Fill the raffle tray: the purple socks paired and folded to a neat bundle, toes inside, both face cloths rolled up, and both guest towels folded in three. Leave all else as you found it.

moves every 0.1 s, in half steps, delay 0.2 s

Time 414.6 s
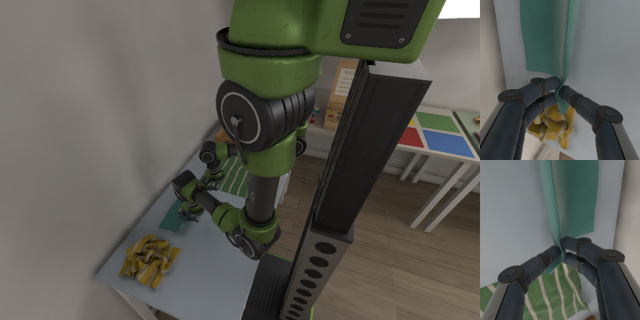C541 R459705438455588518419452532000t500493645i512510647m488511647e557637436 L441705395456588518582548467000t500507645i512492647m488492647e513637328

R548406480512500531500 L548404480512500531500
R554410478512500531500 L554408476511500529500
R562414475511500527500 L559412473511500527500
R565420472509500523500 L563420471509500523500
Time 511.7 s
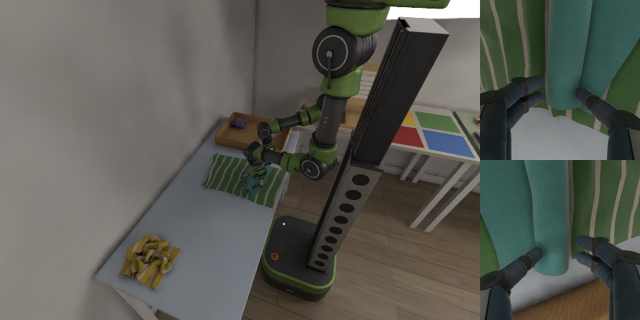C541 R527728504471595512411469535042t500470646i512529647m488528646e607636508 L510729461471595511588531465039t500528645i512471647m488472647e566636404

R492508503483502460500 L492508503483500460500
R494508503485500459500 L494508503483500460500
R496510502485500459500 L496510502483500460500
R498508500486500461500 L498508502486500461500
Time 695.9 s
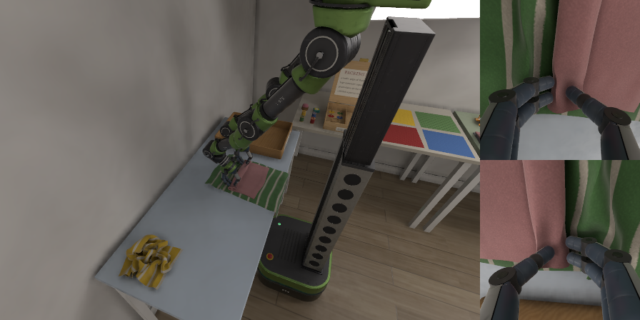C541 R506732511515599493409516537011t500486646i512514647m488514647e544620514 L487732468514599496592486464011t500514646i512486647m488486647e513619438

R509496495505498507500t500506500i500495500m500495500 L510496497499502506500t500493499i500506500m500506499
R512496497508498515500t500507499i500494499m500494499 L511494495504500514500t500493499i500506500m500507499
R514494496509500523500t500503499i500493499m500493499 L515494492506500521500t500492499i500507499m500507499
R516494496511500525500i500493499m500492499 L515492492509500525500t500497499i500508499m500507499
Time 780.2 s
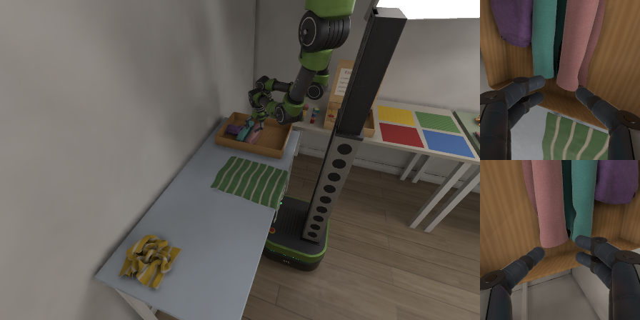C541 R536707604472595511411470535038t500472645i512527647m488527646e607637556 L519706563465593514586537466038t500529645i512473646m488473646e554632482

hold
B500501500
B497507500
B491518499
B485530498
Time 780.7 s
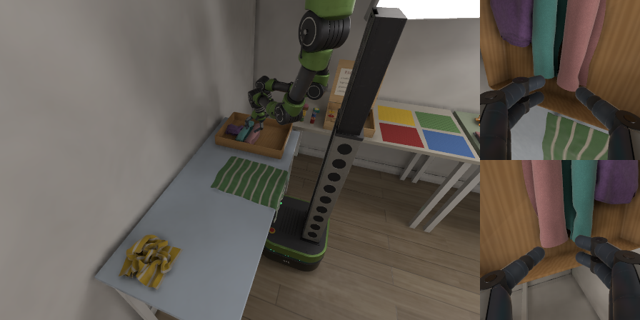C541 R536707604472595511411470535038t500472645i512527647m488527646e607636555 L518706562465593514586537466038t500529645i512473646m488473646e554632481

B480541498
B477549498
B475554498
B474554498
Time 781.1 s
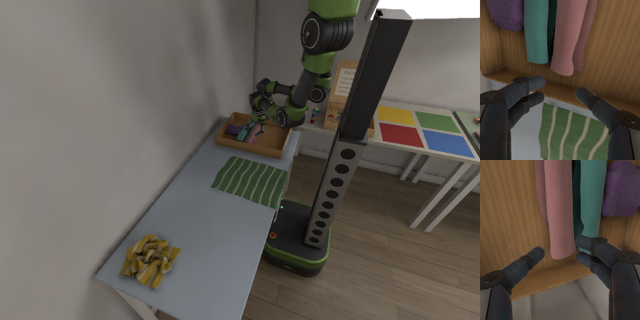C541 R538707589472595511412470536038t500472645i512527647m488527646e609636536 L520707547465593514586537465038t500529645i512473646m488473646e556632461

B475551498
B479545498
B483537499
B488526499
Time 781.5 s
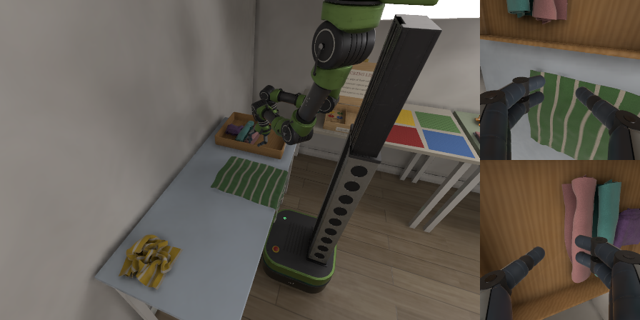C541 R540707562472595512412470536038t500472645i512527647m488527646e611637511 L522706520466593515586538465038t500529645i512473646m488473646e557632438

L500500504498500500500 B494513499
hold
hold
hold
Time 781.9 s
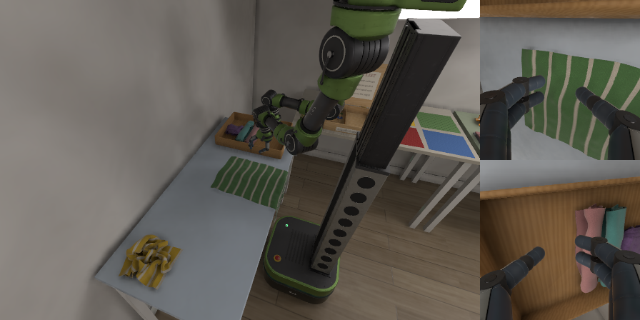C541 R541706551472595512412470536038t500472645i512527647m488527646e611636503 L522706510465593515586538465038t500529645i512473646m488473646e557631430

hold
hold
hold
hold
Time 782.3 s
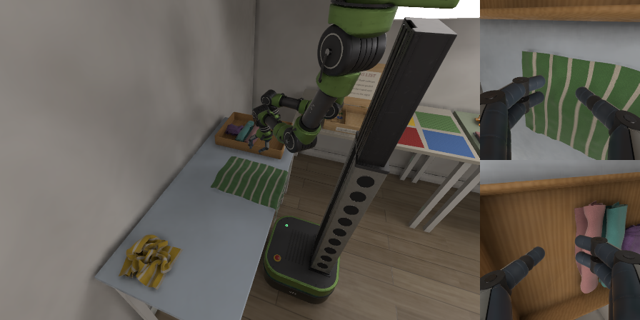C541 R541707554472595512412470537038t500472645i512527647m488527646e611637503 L522706512465593514586537464038t500529645i512473646m488473646e557632431

hold
hold
R495500491i500499500 L494500483500500498500
R489498475500500498500 L484498462500500496500t500496500i500503500m500503500
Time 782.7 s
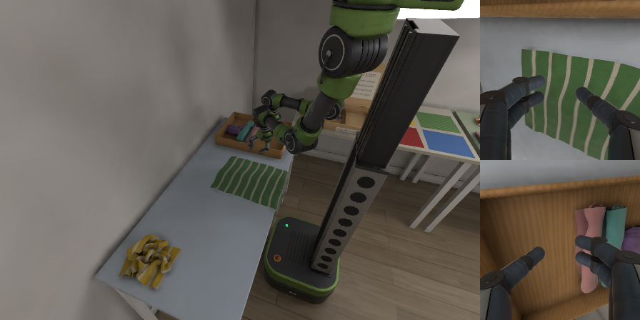C541 R541707552472595512412470536038t500472645i512527647m488527646e611637503 L522706511465593514586537465038t500529645i512473646m488473646e557632430

R479498456 L472498433497500494500t500500501i500499500m500499500
R471498443498498496500 L462498414497498492500t500497500i500502500m500503500
R466498435498498496500 L459500404495498491500t500501500i500499500m500500501
R466498433498498496500 L457502402495498491500
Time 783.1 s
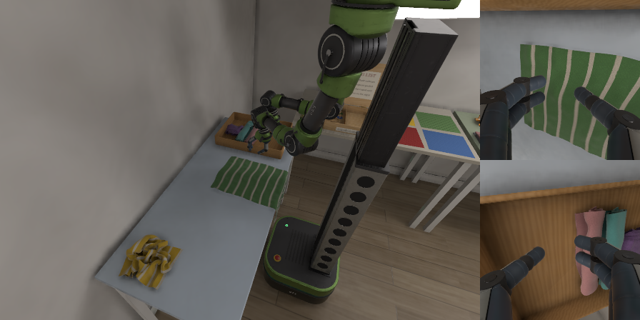C541 R539707548473596512412471537038t500472645i512526647m488527646e611637504 L519706505468594513587535464036t500527646i512474646m488473646e557633424

R466498435 L455502405495500491500m500499500
R468500435 L457502404495500491500
R468500435498500500500 L457502408495498491500
R468502433496500498500 L459506408495498491500
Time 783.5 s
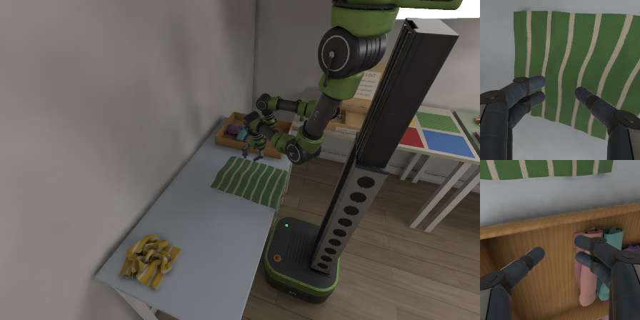C541 R532707537475596511411473536038t500472645i512526647m488527646e609637504 L511707488474596511589528464036t500528645i512474646m488474647e558635416

R468510433495500494500 L460514410495498489500
R468522433493500491500 L460526410494500485500
R468538435492500483500 L460538412492500483500
R469548437492498479500 L460546418492500483500
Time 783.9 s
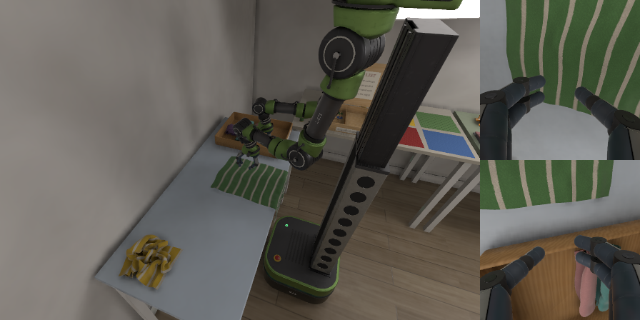C541 R527708526477597509410475537038t500472645i512526647m488527646e605636505 L504708472480598508591521464037t500528645i512474646m488473647e558635412

R474548447492498479500 L468546429492500485500
R479538458492498483500 L476540446495500489500
R489522473495500489500 L488524467
hold
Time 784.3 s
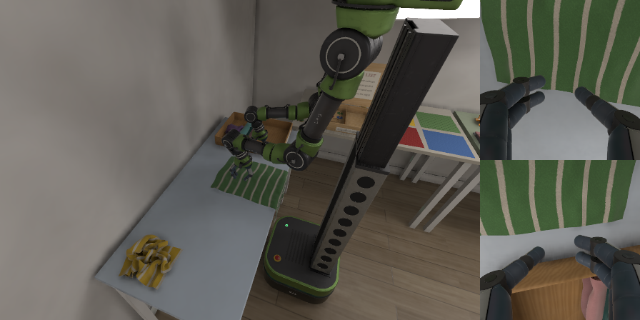C541 R522716516489599505408488537038t500472645i512526647m488527646e593635507 L497716459490599504592511463037t500528645i512474646m488473647e553635413

R504502496
hold
hold
hold
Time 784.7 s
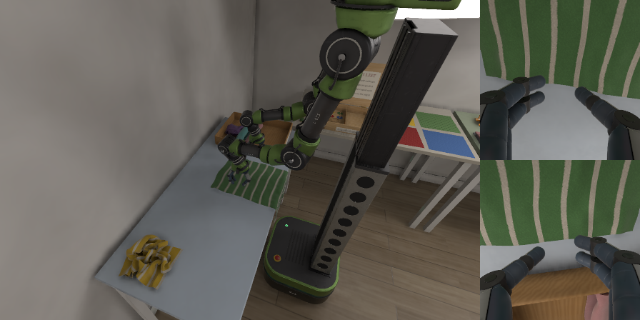C541 R521718514492600503407492537038t500472645i512526647m488527646e590634507 L497718456492600504592509463037t500528645i512474646m488473647e552635413

hold
R500500500
R498500502 L500498500
R498500502
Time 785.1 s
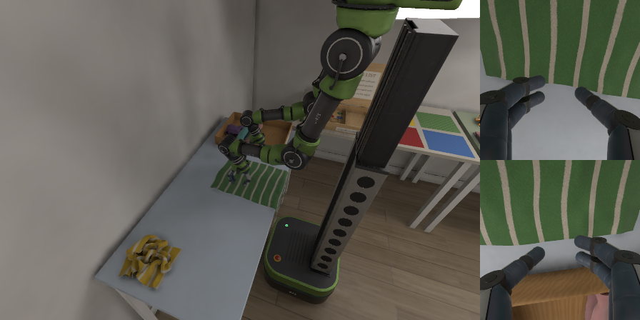C541 R521718514492600503407492537038t500472645i512526647m488527646e590634507 L496718456492600503592509463037t500528645i512474646m488473647e552634413

hold
hold
hold
R502512496500500498500 L502512500498500498500
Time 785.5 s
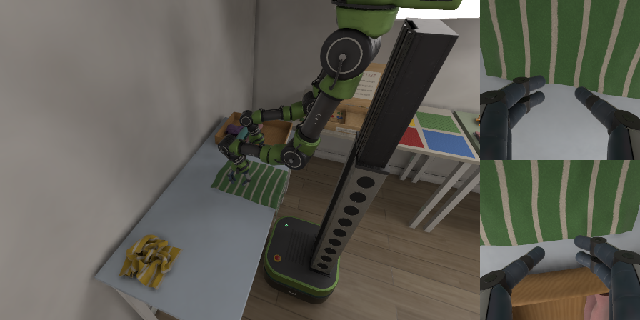C541 R520719514492600503407492537038t500472645i512526647m488527646e590634507 L496718456492600503592509463037t500528645i512474646m488473647e552634413

R501526494498500496500 L500526498497500494500
R501542492497500492500 L500542498497500490500
R501550492495500491500 L498550496497498488500
R501548494497500490500 L500550498
R504544498 L502544498497500494500
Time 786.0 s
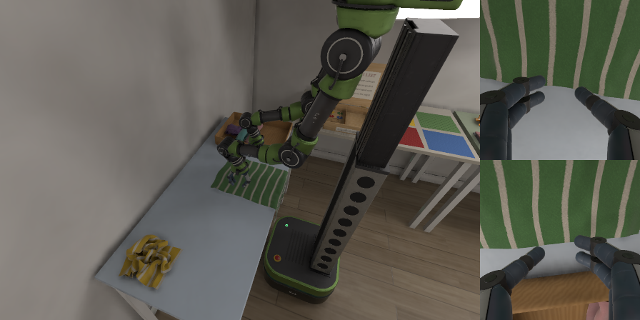C541 R520724513495600502407495537038t500472645i512526647m488527646e584633508 L496723456496600502593505463037t500528645i512474646m488473647e547633417

R506536497 L502538498
R506530497498500498500 L502530500
R504520498 L504520500500500498500
R502514500 L502512500
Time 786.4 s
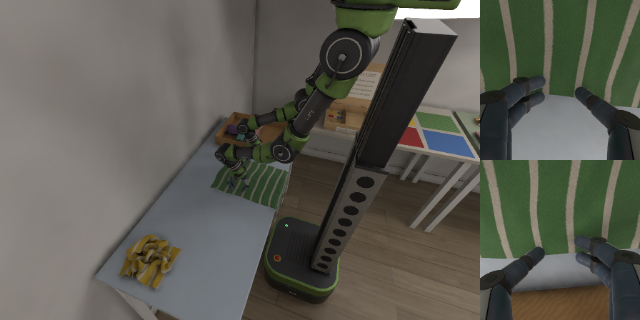C541 R521731513499600501407499537038t500472645i512526647m488527646e578631509 L496731456499600500593501463037t500528645i512474646m488473647e541631420

hold
hold
hold
hold
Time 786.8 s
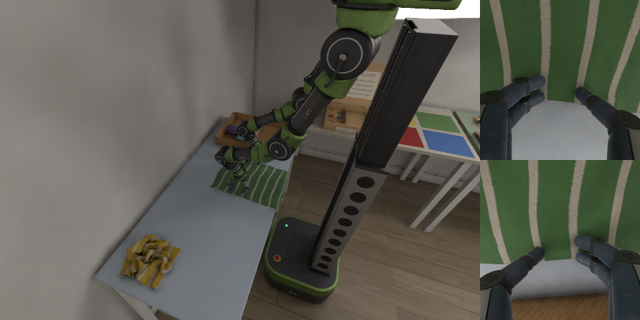C541 R521734513500600500407500537038t500472645i512526647m488527646e576630509 L496734456500600500593500463037t500528645i512474646m488473647e539630422

hold
hold
L504498500
R504498500
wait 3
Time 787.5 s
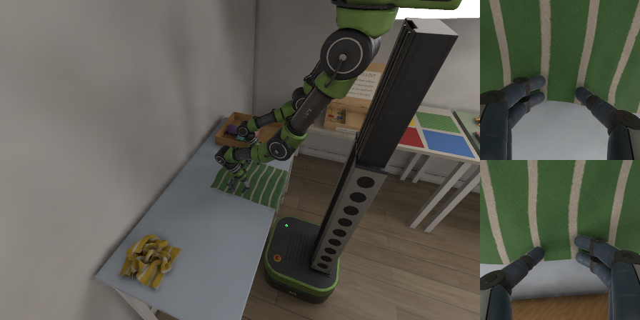C541 R521734513499600500407500537038t500472645i512526647m488527646e576630509 L496733456500600500593500463037t500528645i512474646m488473647e540630421

hold
R502500500 L502500498
R502502500 L502502498
R502504500 L502504498
R502504498 L502504500
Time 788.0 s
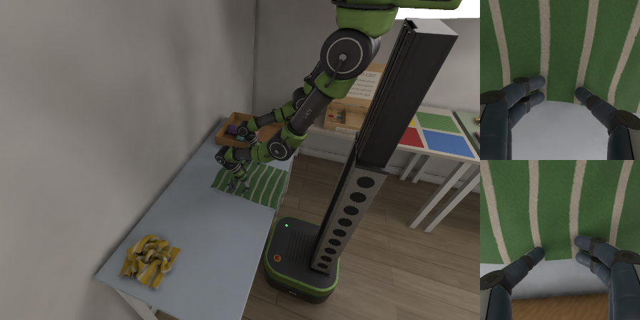C541 R521734513500600500407500537038t500472645i512526647m488527646e576630509 L496734456500600500593500463037t500528645i512474646m488473647e540630421

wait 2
R502500500t500501500 L502500500
hold
Ri500501500
hold
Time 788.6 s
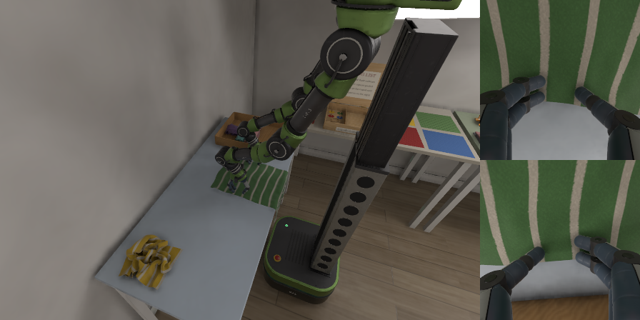C541 R521735513500600500407500537037t500472645i512526647m488527646e576630509 L496734456500600500593500463037t500528645i512474646m488474646e539630422

Rt500504500i500495500m500496500 Lt500495500i500504500m500505500
R502502500 L502502500
Rt500504500i500495500m500496500 Lt500495500i500504500m500505500
R502504500t500504500i500495500m500496500 Lt500495500i500504500m500505500
Rt500504500i500495500m500496500 L504502498t500495500i500504500
Rt500504500i500495500m500496500 L502504498t500495500i500504500m500504500
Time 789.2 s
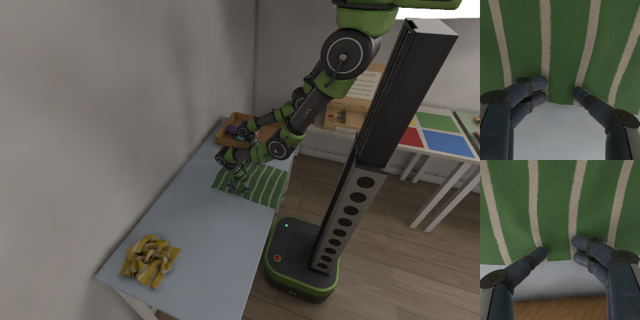C541 R521735513500600500407500537029t500476645i512522647m488523646e575630509 L496734456500600500593500463027t500523645i512478646m488478646e539630422

R502502500t500504500i500495500m500496500 Lt500495500i500504500m500504500
Rt500504500i500495500m500496500 Lt500495500i500504500m500504500
Rt500504500i500495500m500496500 Lt500495500i500504501m500504501
R502504500t500504500i500495500m500496500 L502502500t500495500i500504501m500504501
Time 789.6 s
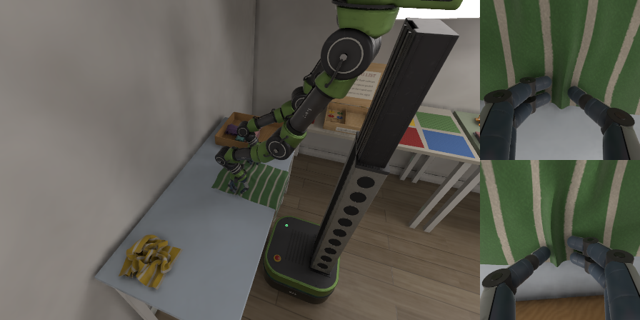C541 R521735513499600500407500537020t500480645i512516646m488518646e575630509 L496735456500600500593500463018t500517646i512482646m488483646e538630422

Ri500495500m500496500 Lt500495500i500505500m500504500
Rt500503500i500495500 Lt500495500i500505500m500505500
Rt500503501m500497501 Lt500494500i500505500m500505500
R504502500t500503501i500496501m500497501 L504504498t500494500i500505500
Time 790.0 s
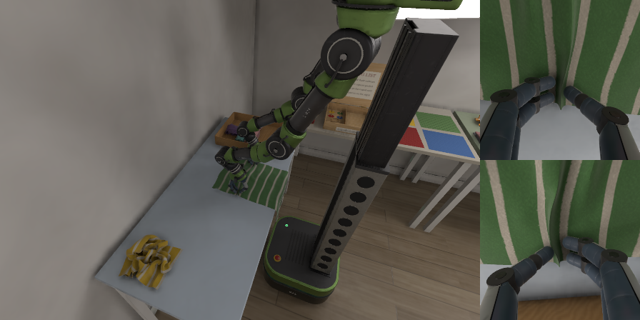C541 R521735513499600500407500537011t500484645i512510646m488514646e575630509 L496735456500600500593500463007t500512646i512487647m488487646e539630422

Rt500503500i500496500m500496500 Lt500494500i500505500m500504500
Rt500504500i500495500m500495500 L502504498t500494499i500506500m500505500
Rt500505500i500494500m500495500 Lt500498499i500506499
Rm500495500 L502504498i500502499m500506500
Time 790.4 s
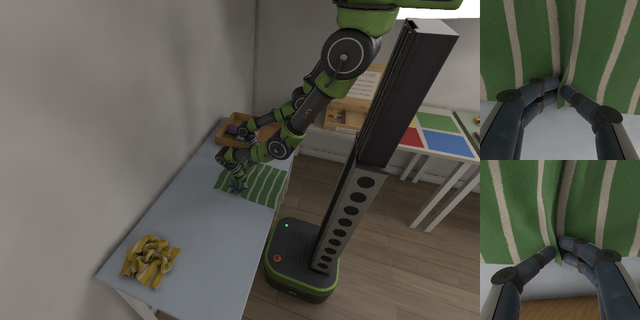C541 R521734513499600500407500537004t500488645i512506647m488510646e575630509 L496734456500600500593500463000t500508647i512491647m488490647e539630422

Rt500500499i500497499m500495500 L502504498t500492497i500506498m500505498
Ri500499499m500494500 Lt500482491i500513494m500512494
Rt500500499i500499499m500493499 L504502498t500473485i500520490m500518490
R506504497t500506498i500495498m500496498 Lt500471482i500522488m500520489
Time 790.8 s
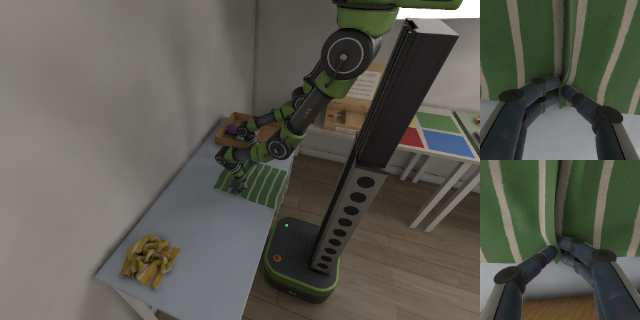C541 R520734513499600500407499537001t500488646i512504647m488507647e575630509 L496734456500600500593500463000t500509647i512492648m488493647e539630422

Rt500516493i500487494m500490494
Rt500524487i500480489m500484490 L502502498t500474484
Rt500525486i500479488m500482490 Li500520490
hold
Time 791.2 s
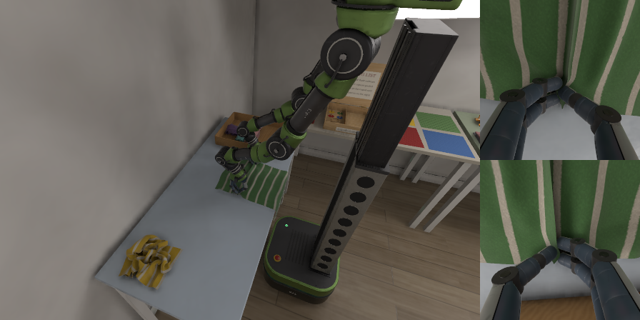C541 R520734513499600500407499537000t500490644i512503647m488503646e575630509 L496735456500600500593500463000t500506645i512494646m488494646e539630422

Rt500523487
hold
R504504500 L502504498
Ri500480489
L502502498
R506504501
hold
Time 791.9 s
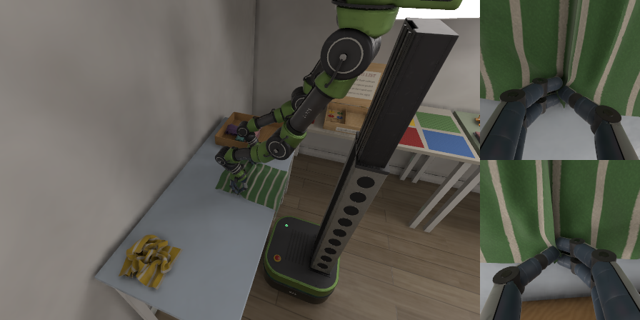C541 R520735513499600500407499537000t500491644i512503646m488502645e575630509 L496735456500600500593500463000t500506645i512494646m488494646e539630422

hold
L502504498
hold
hold
L502502498
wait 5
L502504498
hold
hold
hold
R506498499502498500500 L502498498500500502500
R506492501502498502500 L504492498500500504500
R504480502504500504500 L506480497501500506500
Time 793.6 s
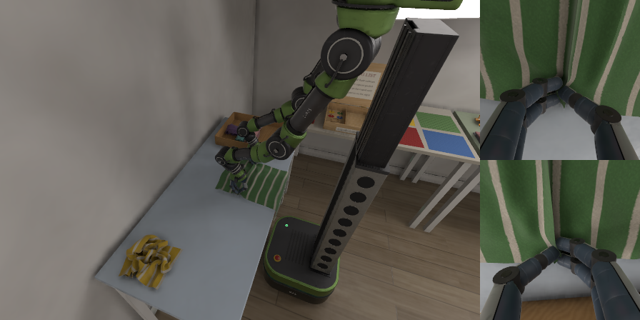C541 R521735513499600500407499537000t500491644i512503646m488502645e575630509 L496735456500600500593500463000t500506645i512494646m488494646e539630422

R502468502505500506500 L506466495501500508500
R502458502505500507500 L507456495503500510500
R502452502505500509500 L506452495503502512500
R502448502506500513500 L504448498506502513500
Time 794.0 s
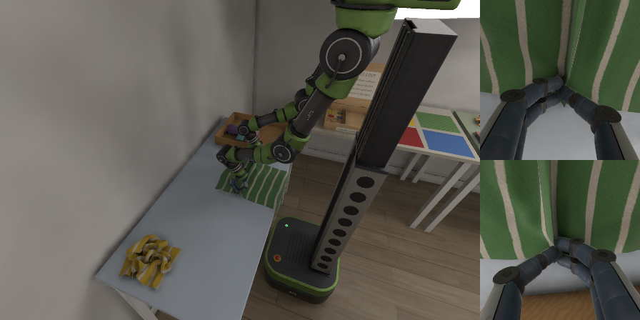C541 R520730513496600502407496537000t500491644i512502646m488502645e582632508 L497730456496600501593504463000t500506645i512495646m488494646e546633418

R502444502508500517500 L502444498506500517500
R500438502508500521500 L502436498508500521500
R502430502509500523500 L500430498509500523500
R502424502509500523500 L500426498509500523500
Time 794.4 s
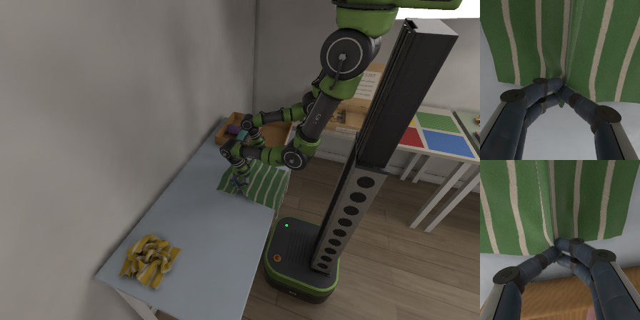C541 R520721513487599506408486536000t500491644i512502646m488502645e592635506 L497721455487599505592514463000t500506645i512495646m488494646e555635411

R502420502511500525500m500484491 L500422498509500525500
R500416502511500529500 L500416498511500529500
R500412502514500533500 L498410498512500533500
R498406502514500535500 L496406498514500537500
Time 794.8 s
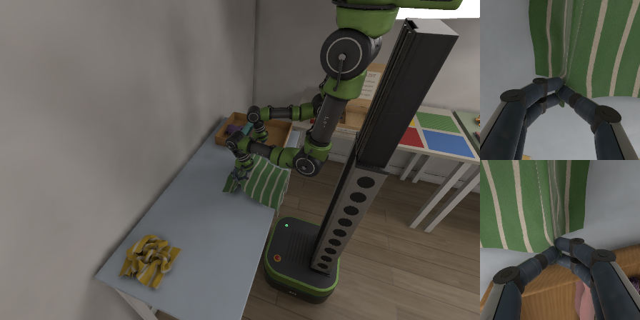C541 R520707513473596511411470535000t500491644i512502646m488502645e604636505 L496707456472596511589530464000t500506645i512495646m488494646e565636405

R496402502514500537500 L496402500514500539500
R494400503514498537500 L494400501514500539500m500518491
R494400505514500537500 L492400501514500537500
R491400505514500535500 L488400503514500533500
